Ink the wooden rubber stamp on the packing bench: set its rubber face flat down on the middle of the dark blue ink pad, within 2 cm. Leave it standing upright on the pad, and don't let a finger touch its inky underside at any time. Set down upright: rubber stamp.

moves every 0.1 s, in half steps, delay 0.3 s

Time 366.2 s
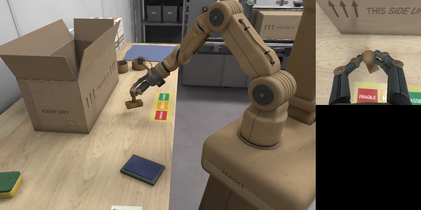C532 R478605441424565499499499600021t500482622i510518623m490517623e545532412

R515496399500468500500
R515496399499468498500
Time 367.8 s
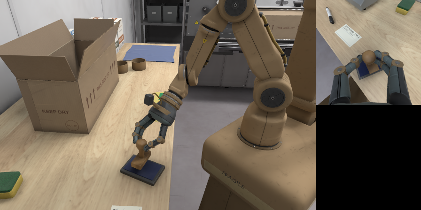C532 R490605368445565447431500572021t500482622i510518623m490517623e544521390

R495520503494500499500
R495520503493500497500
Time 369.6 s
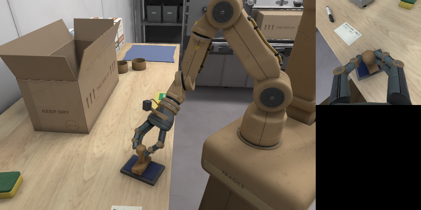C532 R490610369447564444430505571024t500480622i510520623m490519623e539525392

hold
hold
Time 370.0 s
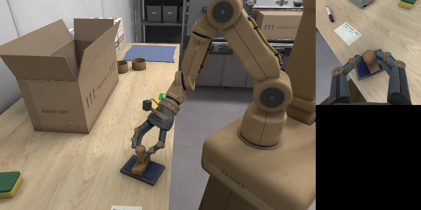C532 R490610369447564444430505571034t500475622i510524623m490523623e539525392

R500498500
R504488507
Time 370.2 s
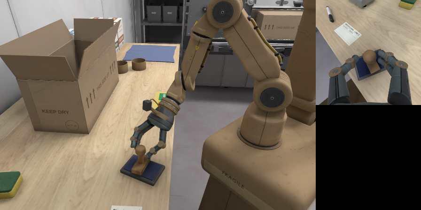C532 R490610369447564444430505571043t500471622i510528623m490528623e539525392

R511476514
R516460518
R520448521500500500500
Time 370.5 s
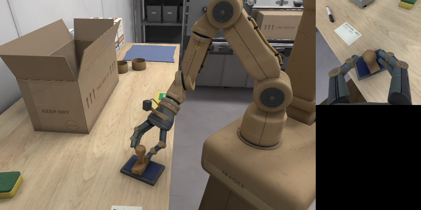C532 R490610369447564444430505571043t500471622i510528623m490528623e539525392

R517442520
R515442517
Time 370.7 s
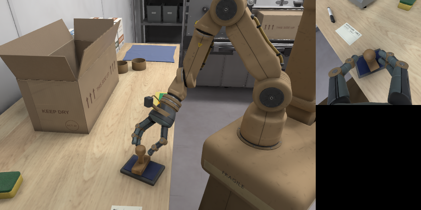C532 R491607370447564444430505571043t500471622i510528623m490529623e542523393

R510450513
R504462507
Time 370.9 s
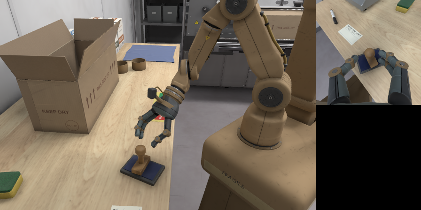C532 R493601373447564444430504572043t500471622i510528623m490529623e548520392

R499480503
R498494501
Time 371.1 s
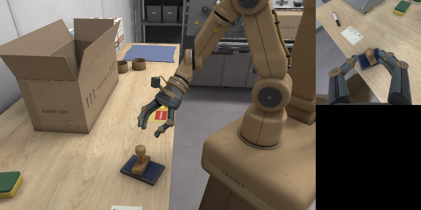C532 R495595375447564444430504572043t500471622i510528623m490529623e554517390

hold
hold
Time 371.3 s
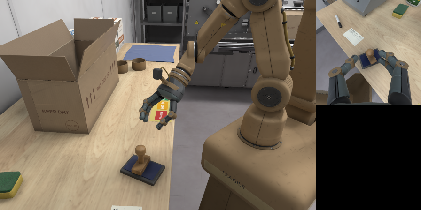C532 R496590376447564444430504572043t500471622i510528623m490529623e557515388

hold
hold
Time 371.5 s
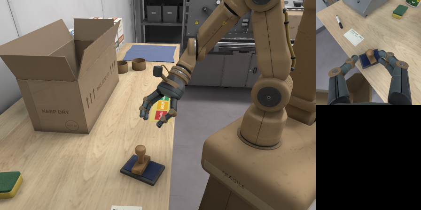C532 R496590376447564444430504571043t500471622i510528623m490529623e558515388

hold
hold
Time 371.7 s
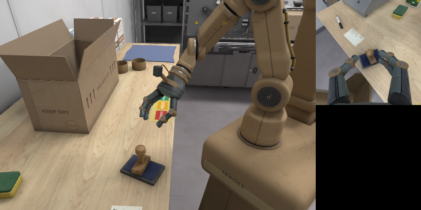C532 R496590376447564444430505571043t500471622i510528623m490529623e558515388

hold
hold
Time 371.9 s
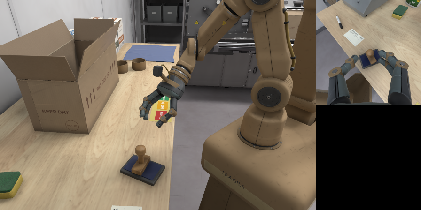C532 R496590376447564444430505571043t500471622i510528623m490529623e558515388

hold
hold
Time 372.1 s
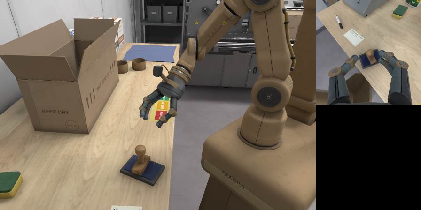C532 R496590376447564444430505571043t500471622i510528623m490529623e558515388

hold
hold
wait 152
done
